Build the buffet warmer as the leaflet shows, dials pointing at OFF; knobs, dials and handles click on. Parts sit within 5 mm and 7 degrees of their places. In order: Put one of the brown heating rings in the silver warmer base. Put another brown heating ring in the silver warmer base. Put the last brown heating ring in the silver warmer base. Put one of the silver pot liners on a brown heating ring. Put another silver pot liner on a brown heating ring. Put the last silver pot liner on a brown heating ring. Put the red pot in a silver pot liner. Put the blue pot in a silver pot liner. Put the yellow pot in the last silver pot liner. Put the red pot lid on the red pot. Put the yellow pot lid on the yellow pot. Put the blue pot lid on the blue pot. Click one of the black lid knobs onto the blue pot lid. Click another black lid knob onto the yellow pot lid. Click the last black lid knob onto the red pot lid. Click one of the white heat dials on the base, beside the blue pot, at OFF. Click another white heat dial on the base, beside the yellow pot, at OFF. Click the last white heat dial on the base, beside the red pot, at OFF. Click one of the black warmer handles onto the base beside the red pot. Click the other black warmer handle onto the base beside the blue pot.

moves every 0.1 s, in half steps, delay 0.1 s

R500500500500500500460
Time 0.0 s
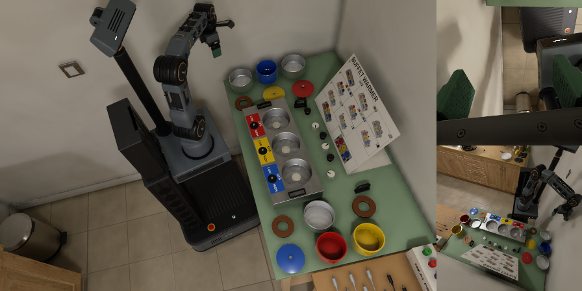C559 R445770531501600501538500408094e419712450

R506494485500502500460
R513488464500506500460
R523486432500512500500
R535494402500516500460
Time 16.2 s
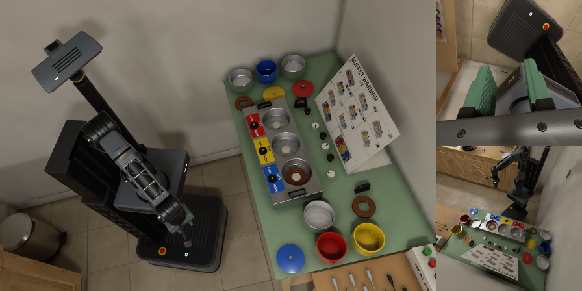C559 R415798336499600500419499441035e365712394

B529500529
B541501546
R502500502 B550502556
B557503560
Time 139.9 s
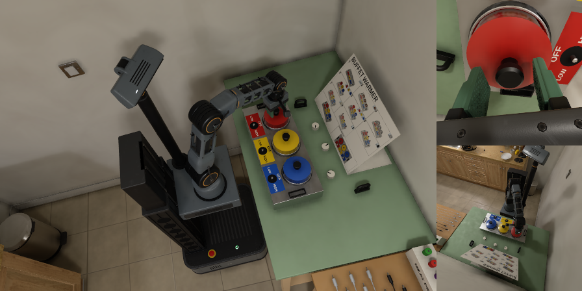C559 R510808465500600500416500445057e446738414

R580472493500468500500
R600516490500460500500
R602554490500458500500
R596580491500458500500
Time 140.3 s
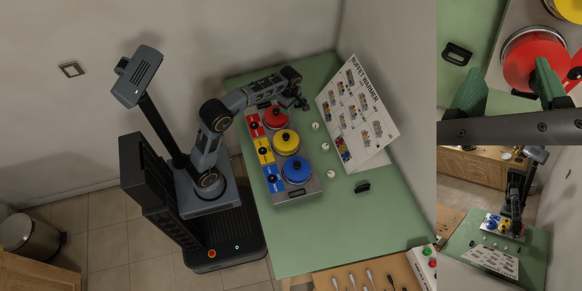C559 R527806463500600500432500427058e455741417

R590592492500458500500
R584594493500458500500
R580590493502460498500
R566574493502468498500
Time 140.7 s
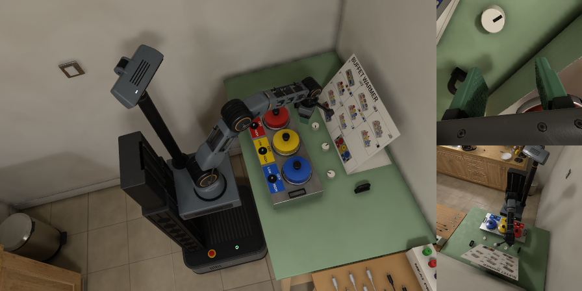C559 R546825462499600500458499409058e472753423

R546554496500478498500
R524528497500488498500
R508510499
hold
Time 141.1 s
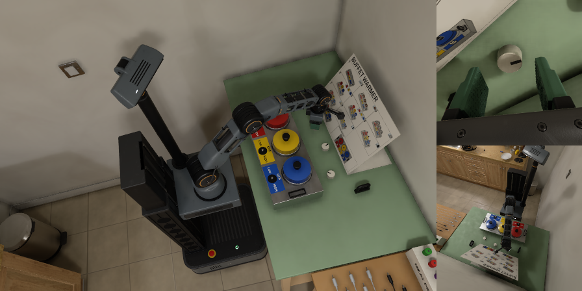C559 R555835461500600500471500404058e481762425

hold
R500514500
R500528500
R500532500
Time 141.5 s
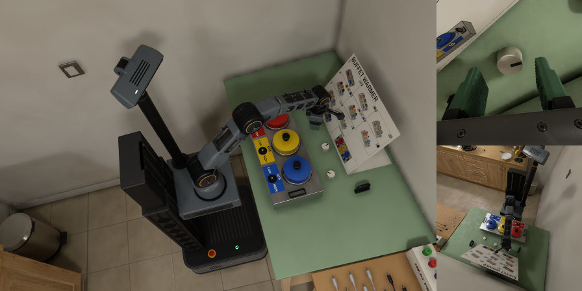C559 R554837461500600500471500404058e481762425

R498528500500500500485
R498524500
R500522500
R500514500
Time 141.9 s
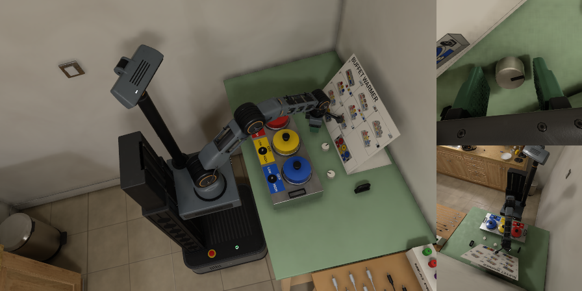C559 R554843461500600500471500404049e483764426

hold
hold
R500500500500500500460
R500500500500500500460
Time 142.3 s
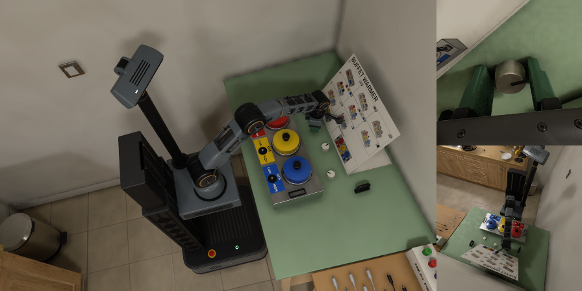C559 R554844461500600500471500404039e483764426

R500500500500500500466
hold
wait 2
R500474498500494500500
R495446491500484500500
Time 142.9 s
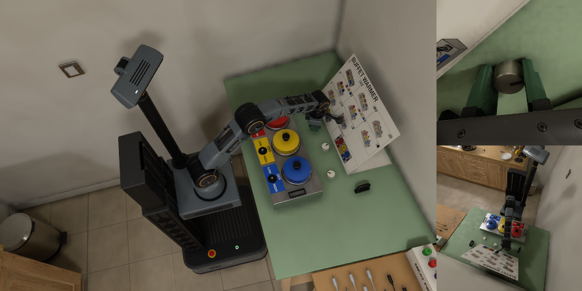C559 R554844461500600500471500404031e483764426

R478424471502466500500
R461418451500450502500
R453412440500444502500
R451412436500442502500
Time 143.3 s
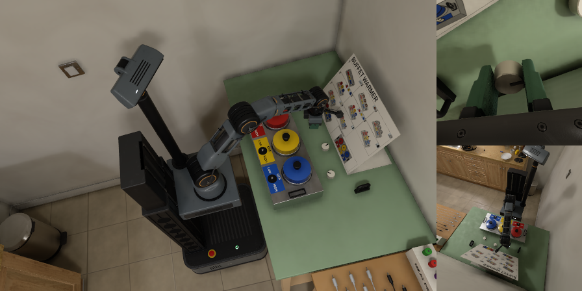C559 R550829455500600500495500400031e476755421

R451412436500440500500
R451414436500442500500
R448420432498442502500
R444430427498442502500
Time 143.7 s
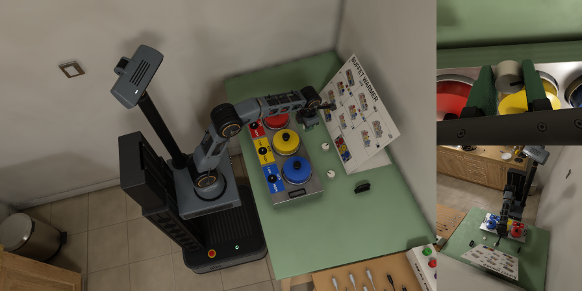C559 R539810441501600501538501407031e462743412

R436450418500442500500
R429472411500440500500
R427498407500440502500
R429518409500442502500
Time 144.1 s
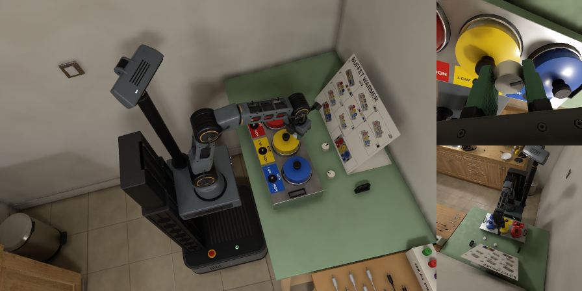C559 R526799424501600501574500433031e444736403

R431534411500442500500
R434548414498442500500
R436556418498442500500
R439556424500444500500
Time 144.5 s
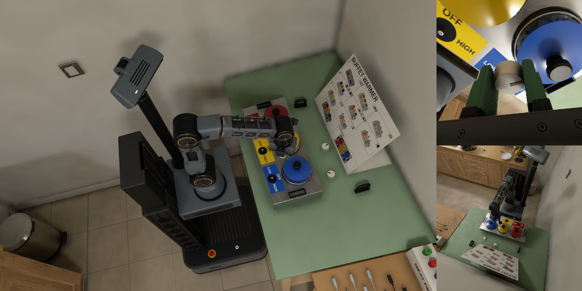C559 R511806405500600501596500471031e429734399

R449546438500454500500
R463536455498468500500
R483520476498482500500
R495506493
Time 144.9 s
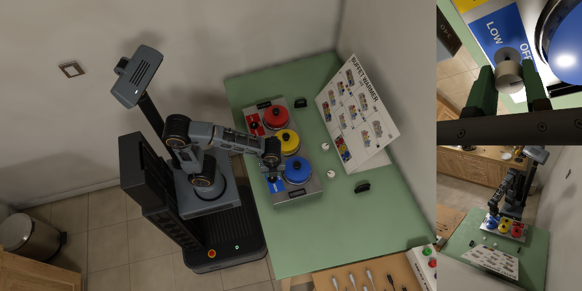C559 R500816391500600501600500504031e422734400

hold
hold
R500510498
R502526498
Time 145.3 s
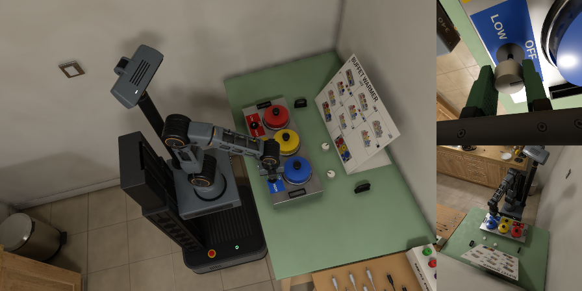C559 R499817390500600500600500507031e422734400

R502532500
R502526500
R500518500
R500518500
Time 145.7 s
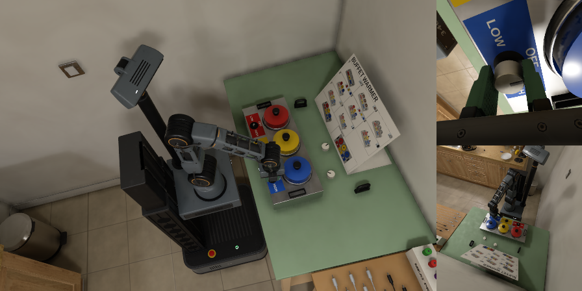C559 R500822390500600500600500507031e425734399

R500514500
R500506498
hold
hold
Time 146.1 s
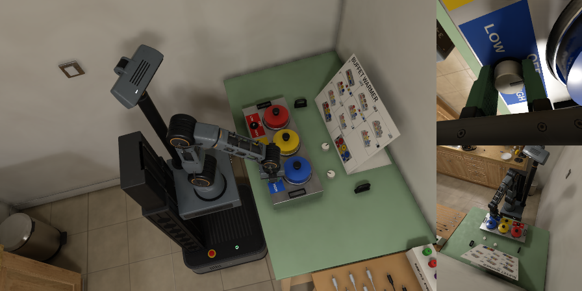C559 R500825390500600500600500507031e426734399

R498508498
R498516498
R498524498
R498530498
R496530499
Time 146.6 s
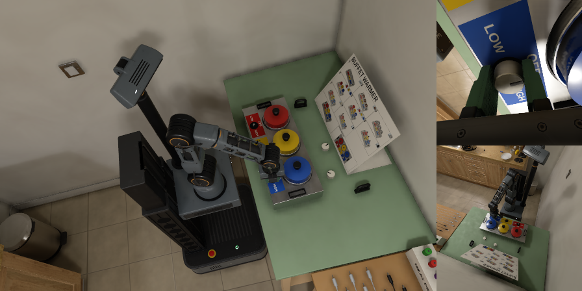C559 R500825390501600500600499507032e426734399

hold
hold
hold
R498520498
R498512498
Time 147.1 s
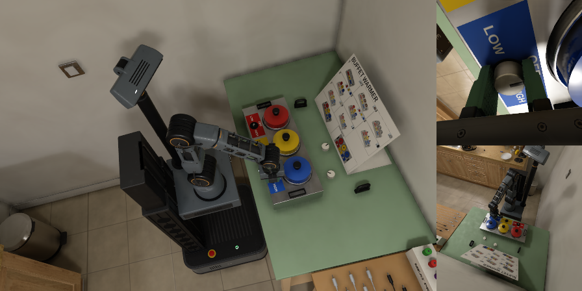C559 R500826390501600500600499507032e427734399

R498504498
R500498498
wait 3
R500500498500500502514
hold
hold
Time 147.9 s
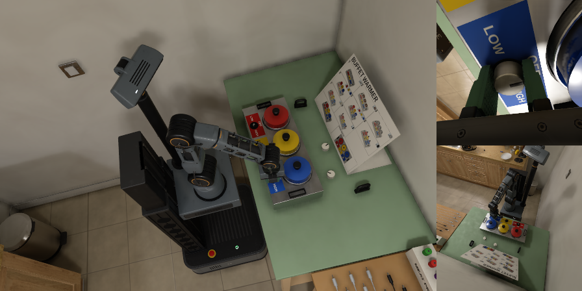C559 R500826390501600501600499507032e426734399

hold
hold
hold
hold
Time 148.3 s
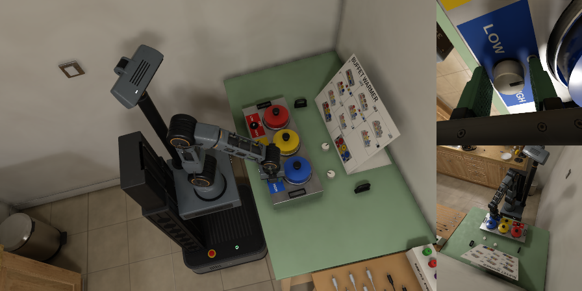C559 R500826390500600501600500507046e427734399

hold
R500476500500500500512
R502448500500498500500
R512420502500492500500
R531406504500486502500
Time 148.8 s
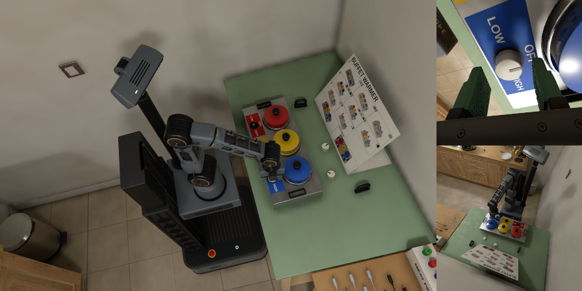C559 R500818390500600500600500509056e424734399

R555408507500484502500
R578424509500482500500
R601456512500482500500
R615486514500482500500
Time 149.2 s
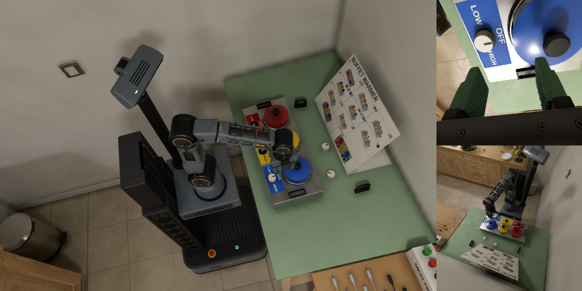C559 R513799392500600500598500521058e428734399

R623504515500482500500
R621512516500482500500
R615530514500482500500
R607554512500482498500
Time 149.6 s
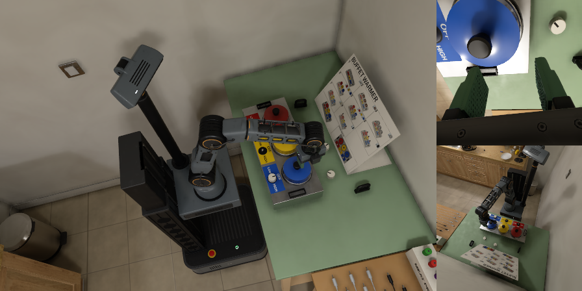C559 R539800395499600500594501534058e453738398

R586580510500482498500
R566600509502482498500
R549608507502482498500
R539608505500482498500
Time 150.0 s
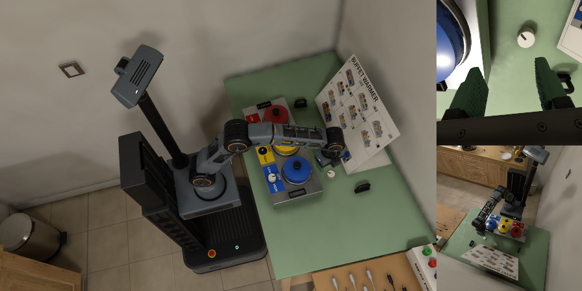C559 R556818397499600500589501546058e472748398

R531590504500486498500
R521564503500492500500
R510532501500496500500
hold
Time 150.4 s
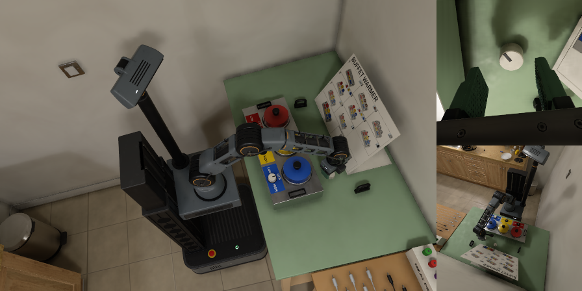C559 R562834398499600500584501554058e482756398

R500502500
hold
hold
hold
R500514500
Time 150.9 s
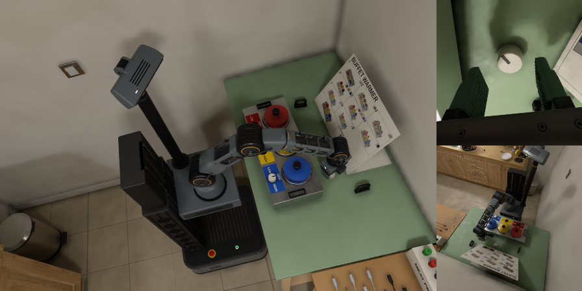C559 R562835398499600500584501554058e483757398

R500528500
R500530500
R500526500500500498485
R500524500
